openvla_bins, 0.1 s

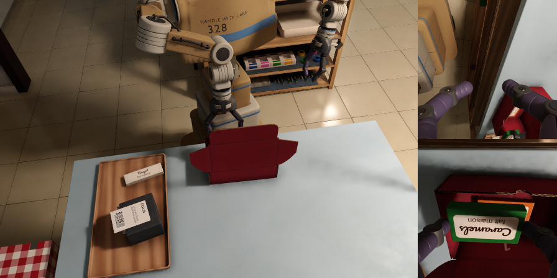R 56 -22 1239, 8 80 59, 99 -10 0, 80, tips 0 -50 146, 0 46 146. L 380 -239 1319, -18 83 52, 33 55 -76, 34, tips 0 25 146, 0 -25 147. Base. Camera 1054, -7 -64 -76

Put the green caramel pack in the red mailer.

137 138 125 128 128 128 132 128 128 128 128 128 128 128 128 128 128 128 128 68 128 128 128 128 128 128 128 128 128
